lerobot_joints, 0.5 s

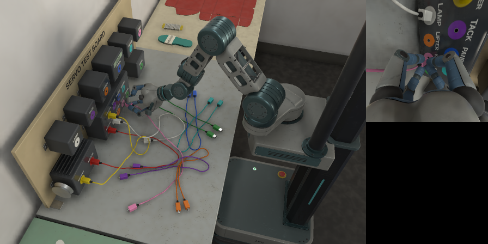R joints -57 75 40 125 -20 -41 22, 670 66 878, 86 -1 -52, 36 -71 60, 9, tips 0 -21 155, 11 0 151, 0 8 150, -20 0 155. Torso joints 587. Base. Camera 223 992 1932, 15 -63 -76, -97 -24 1
{"j1.pos": -56.8, "j2.pos": 75.1, "j3.pos": 39.8, "j4.pos": 125.2, "j5.pos": -20.0, "j6.pos": -40.8, "j7.pos": 22.5, "grip.pos": 6, "thumb_x.pos": 0.0, "thumb_y.pos": -20.5, "thumb_z.pos": 155.4, "index_x.pos": 11.3, "index_y.pos": 0.0, "index_z.pos": 150.9, "middle_x.pos": 0.0, "middle_y.pos": 7.7, "middle_z.pos": 149.6, "ring_x.pos": -19.8, "ring_y.pos": 0.0, "ring_z.pos": 155.0, "t1.pos": 586.8, "forward.pos": 0.0, "left.pos": 0.0, "turn_left.pos": 0.0}

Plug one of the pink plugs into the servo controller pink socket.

{"j1.pos": -56.1, "j2.pos": 73.7, "j3.pos": 40.5, "j4.pos": 123.1, "j5.pos": -19.1, "j6.pos": -39.8, "j7.pos": 23.9, "grip.pos": 0, "thumb_x.pos": 0.0, "thumb_y.pos": -5.5, "thumb_z.pos": 147.4, "index_x.pos": -0.7, "index_y.pos": 0.0, "index_z.pos": 142.8, "middle_x.pos": 0.0, "middle_y.pos": -2.3, "middle_z.pos": 142.6, "ring_x.pos": 3.2, "ring_y.pos": -1.0, "ring_z.pos": 141.0, "t1.pos": 586.8, "forward.pos": 0.0, "left.pos": 0.0, "turn_left.pos": 0.0}
